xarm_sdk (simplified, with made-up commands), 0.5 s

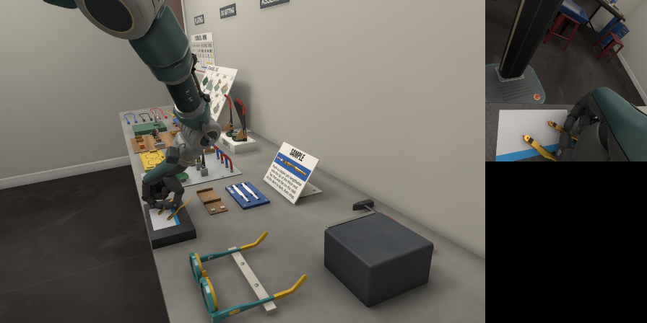R 363 -216 18, -1 0 -100, -57 82 1, 0, tips 17 36 106, 19 55 108, 6 43 70, -10 40 62, -21 40 55. Base. Camera 67 -871 382, 60 72 -35, 75 -66 -7
arm.set_servo_cartesian([362.6, -216.5, 17.7, 179.5, -0.3, -145.3])
arm.set_gripper_position(0)
arm.move_thumb(17.4, 36.2, 106.3)
arm.move_index(18.7, 54.9, 107.5)
arm.move_middle(6.3, 43.4, 69.7)
arm.move_ring(-9.5, 40.1, 61.7)
arm.move_little(-20.7, 39.9, 55.4)
base.move(0.0, 0.0, 0.0)

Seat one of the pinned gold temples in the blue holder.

arm.set_servo_cartesian([362.4, -215.5, 17.2, 179.5, -0.2, -145.3])
arm.move_thumb(17.5, 40.0, 105.0)
arm.move_index(19.6, 52.4, 106.2)
arm.move_middle(6.4, 44.5, 64.8)
arm.move_ring(-10.4, 41.0, 58.2)
arm.move_little(-21.1, 40.8, 52.6)
base.move(0.0, 0.1, 0.0)
